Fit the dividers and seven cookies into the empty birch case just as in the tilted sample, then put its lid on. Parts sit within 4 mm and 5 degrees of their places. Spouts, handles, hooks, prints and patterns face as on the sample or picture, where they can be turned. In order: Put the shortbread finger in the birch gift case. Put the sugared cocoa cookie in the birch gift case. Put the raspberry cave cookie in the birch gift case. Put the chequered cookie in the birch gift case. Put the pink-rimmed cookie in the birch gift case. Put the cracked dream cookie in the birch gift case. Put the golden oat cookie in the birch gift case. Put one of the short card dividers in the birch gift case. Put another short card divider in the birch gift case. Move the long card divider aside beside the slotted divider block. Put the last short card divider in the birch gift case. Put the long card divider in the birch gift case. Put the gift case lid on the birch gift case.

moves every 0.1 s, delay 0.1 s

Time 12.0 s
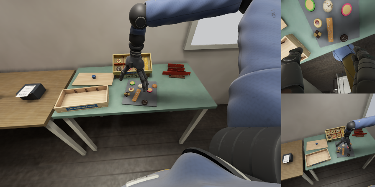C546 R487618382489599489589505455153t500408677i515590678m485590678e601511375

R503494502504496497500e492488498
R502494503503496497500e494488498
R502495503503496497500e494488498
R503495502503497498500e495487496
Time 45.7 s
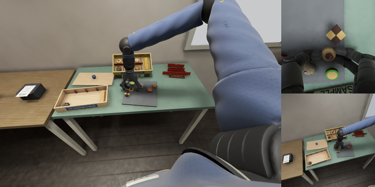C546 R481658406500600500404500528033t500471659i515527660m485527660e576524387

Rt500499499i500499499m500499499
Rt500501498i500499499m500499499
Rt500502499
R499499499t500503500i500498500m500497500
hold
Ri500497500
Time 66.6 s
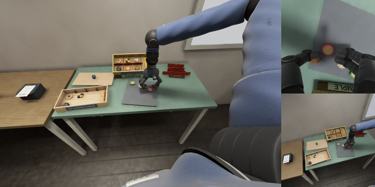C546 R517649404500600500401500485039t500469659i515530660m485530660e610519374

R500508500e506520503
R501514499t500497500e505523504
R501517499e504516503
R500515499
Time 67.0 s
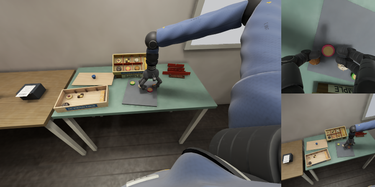C546 R517654404500600499401500485045t500466659i515533660m485533660e611526375

R499511499
R499506499
hold
hold
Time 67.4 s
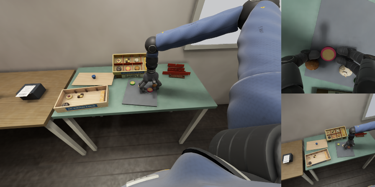C546 R517658405500600500401500485046t500465659i515533660m485534660e611528376

Rt500502500i500496500m500496500
Rt500503500i500495500m500495500
Ri500495500
Rt500506500i500495500m500495500
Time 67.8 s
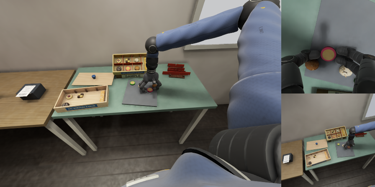C546 R517658405500600500401500485041t500467659i515530660m485531660e611528376

Ri500495500m500495500
Rt500499500i500500501m500495500
Rt500500499i500499500m500499500
Rt500502498i500498499m500499499
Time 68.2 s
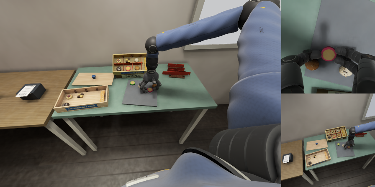C546 R517658405500600500401500485037t500468659i515528660m485527660e611528376

Rt500506497i500496498m500498498
Rt500505498
Rt500506499i500496499m500497499
Rt500505499
Ri500496499
Rm500496499
hold
R499498499
R499491499
R499481498
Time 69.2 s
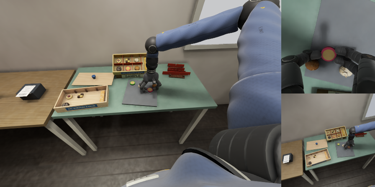C546 R517658405500600500401500485035t500470658i515528660m485527660e611528376

R499466498
R496455497e506480492
R483455494e492478498
R467463490500499500500e478479505
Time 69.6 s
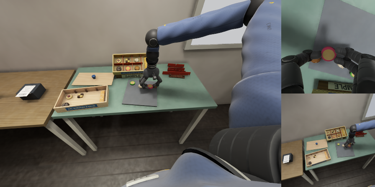C546 R516644404500600500401500485035t500470658i515528660m485527660e612520373

R453479487e463486513
R447492486e455492517
R444498485e451496518
R444499484e450497516
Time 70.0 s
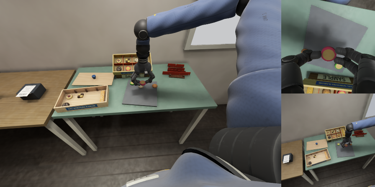C546 R497636399500600500401500484035t500470658i515528660m485527660e594515380

R444499483e450498514
R445499483e450499512
R444499483e449499510
R444499484
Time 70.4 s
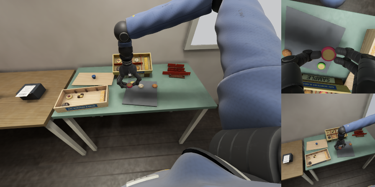C546 R474637393501600500401500484035t500470658i515528660m485527660e571513385

R445499484
R445499484e448502504
R445499483
R444498483501500501500
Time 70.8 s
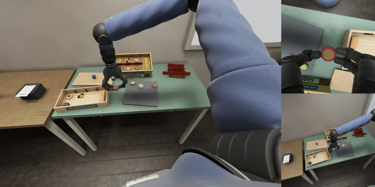C546 R450637387501600500401501484035t500470658i515528660m485527660e548512387

R444499484e449506499
R445500484e448504496
R444499484e447505494
R445499484e449505492
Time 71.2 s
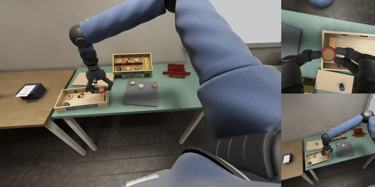C546 R427637381500600500401500484035t500470658i515528660m485527660e526514385

R445499484e449506490
R445499484e449507488
R447499484e451507486
R451499485e454507485
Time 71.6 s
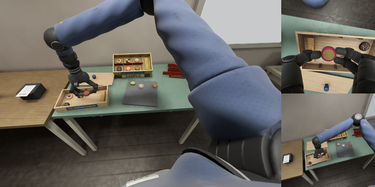C546 R404637375500600500401500484035t500470658i515528660m485527660e504516380

R461499488e465507488
R473499491e477506492
R487499496
R496499498
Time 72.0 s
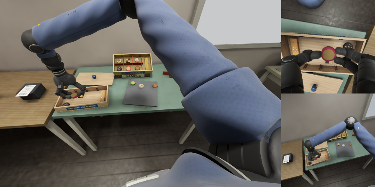C546 R390637371500600500401500484035t500470658i515528660m485527660e493517376

hold
hold
R500507499
R499518499
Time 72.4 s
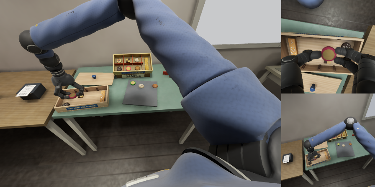C546 R390637371500600500401500484035t500470658i515528660m485527660e493518376

R499530499
R499535500e493523503
R500535499
R500527499
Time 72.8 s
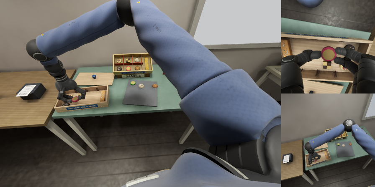C546 R390650371500600500401500484035t500470658i515528660m485527660e491526377

R500520498
R500512499
R500506498
hold
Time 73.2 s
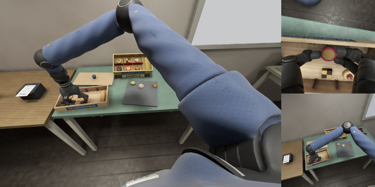C546 R390658371500600500401500484035t500470658i515528660m485527660e490531378

hold
hold
R499499499t500503499m500497499
Rt500501500i500499500m500499500
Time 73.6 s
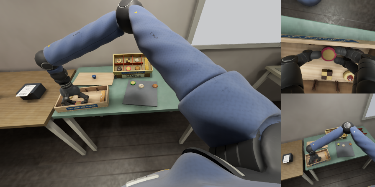C546 R390659371500600500401500484035t500470658i515528660m485527660e490531378

Rt500499500i500501500m500501500
Rt500498500i500502500m500502500
Rt500497500i500503500m500503500
hold
hold
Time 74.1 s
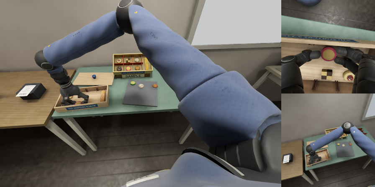C546 R390659371500600500401500484040t500467659i515530660m485529660e490531378

Rm500501500
R500497499
R500489499
R500478499t500501500
R501464499e505478497
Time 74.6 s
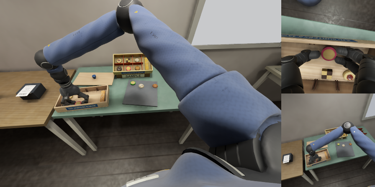C546 R390656371500600500401500484042t500466659i515531660m485531660e491528378

R506456501m500501500e509472497
R522464508e523477504
R539481515500498500500e538487512
R550494520e546494516
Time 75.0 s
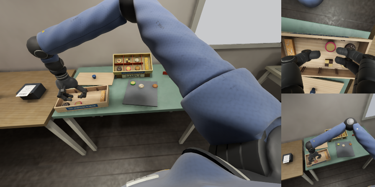C546 R396641374500600501401500484042t500467659i515531660m485531660e502518380

R551498521499498499500e546497515
R551500521499498499500e547497513
R551501519500497499500
R551500519
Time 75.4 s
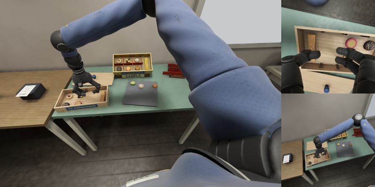C546 R417641382499600500402499481042t500467659i515531660m485532660e522516385

R551499520500498499500
R551499521500498499500e548499506
R551500521500497500500e547496503
R550500520
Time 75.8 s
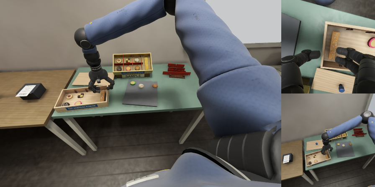C546 R439641391499600501403499477042t500467659i515531660m485532660e543515387

R551500520500498499500
R551499520500498499500
R551499521500498499500e545500497
R551500520500498499500e544499495
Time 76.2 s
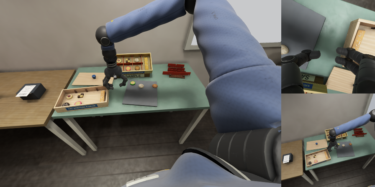C546 R460642400499600500403499474042t500467659i515531660m485532660e563515387

R551500520500497499500e544503495
R551500520e544504494
R551502520500498499500e544503492
R548508519500498499500e538508493
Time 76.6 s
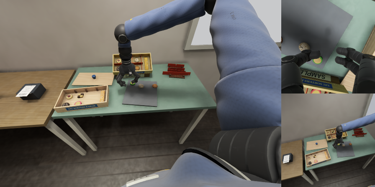C546 R482643409499600500404499471042t500467659i515531660m485532660e582516384

R542513517500498499500e532512495
R531514512e522511497
R520511507501499500500
R509506502
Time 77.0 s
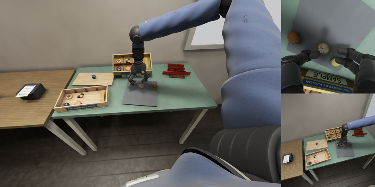C546 R497648415500600500405500469042t500467659i515531660m485532660e592519381

R502501500
hold
hold
R501505499t500498500i500502500m500502500
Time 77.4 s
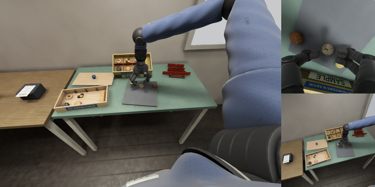C546 R499649416499600500405500468042t500467659i515531660m485532660e593520381

R502512499500500499500
R502516499
R500515499
R500512499
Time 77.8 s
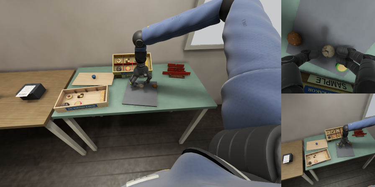C546 R500655416500600500405500468045t500466659i515533660m485533660e592523383

R500508498e501513503
R500504498
hold
hold
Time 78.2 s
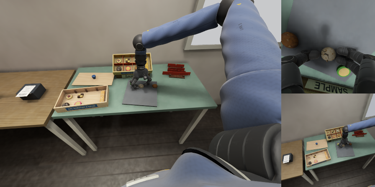C546 R500658416500600500405500468046t500465659i515533660m485533660e592526383

Rt500503500i500495500m500495500
hold
Rt500504500i500495500
Rt500505500i500495500m500495500
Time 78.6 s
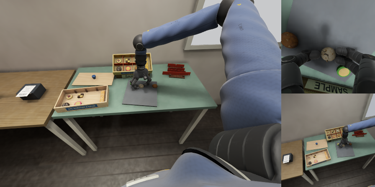C546 R500659416500600500405500468039t500468659i515529660m485529660e592526383

Ri500495500m500495500
Rt500504500
Rt500499499i500501500m500500501
Rt500501498i500499499m500499499
Rt500502498
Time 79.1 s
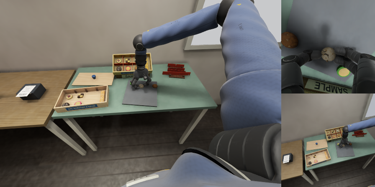C546 R500658416500600500405500468034t500470659i515526660m485527660e592526383

R499499499t500504499i500497499m500498499
hold
Rt500503500
Rm500497500
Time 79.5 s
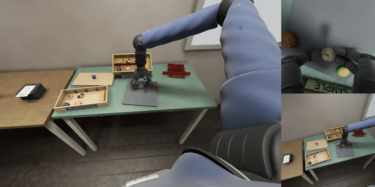C546 R500659416500600500405500468033t500471659i515526660m485527660e592526383

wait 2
R500491499
R500480499
R498465499
R495455497500501500500e501481494
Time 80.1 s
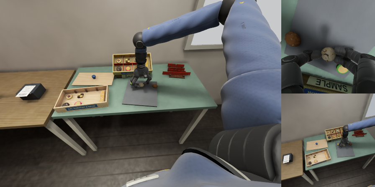C546 R500651416500600500405500468033t500471659i515526660m485527660e594523382

R482455493500502500500e490479497
R467463489500502500500e476481502
R453478485499502499500e462489508
R447492482499503500500e455498511
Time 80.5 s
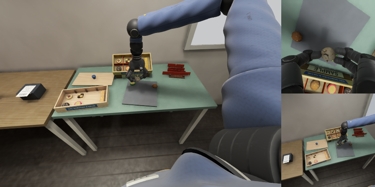C546 R488636412500600500404500471033t500471659i515526660m485526660e585515382

R445500481500503500500e453501511
R445499481500503500500e453500509
R445499479500503500500e451502508
R445499480e452503506
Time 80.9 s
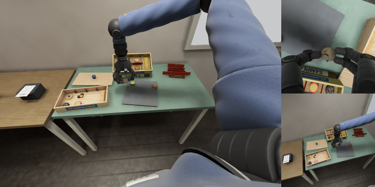C546 R465637405501600500403501475033t500471659i515526660m485526660e565514386

R444499480500502501500e451505505
R444499480500503501500e451505503
R445499481500503501500e450505501
R445499481501503501500e449506499
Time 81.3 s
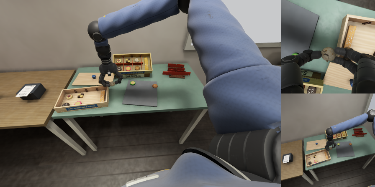C546 R442637397501600499402500479033t500471659i515526660m485526660e543515387

R445499481e450506497
R446500480500502501500e450507495
R448499481500503500500e451507493
R451499483e454507492
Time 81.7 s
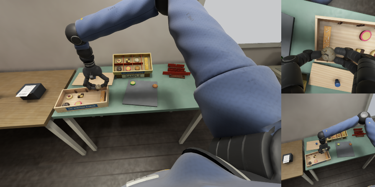C546 R420637390501600499402501483033t500471659i515526660m485526660e522516385

R461499486501502501500e464506493
R473499489
R487499494
hold
